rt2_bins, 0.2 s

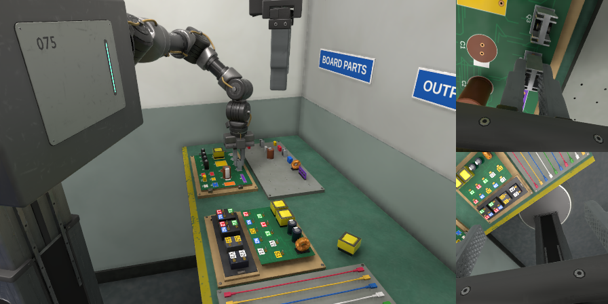R 457 8 488, 0 0 -100, 0 -100 0, 110. L 290 576 44, 0 0 -100, 92 39 0, 15. Base. Camera 473 -439 564, -20 89 -42, 98 20 -3

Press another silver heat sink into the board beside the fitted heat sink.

0 128 128 128 128 128 128 0 128 128 121 128 128 128 255 128 128 128
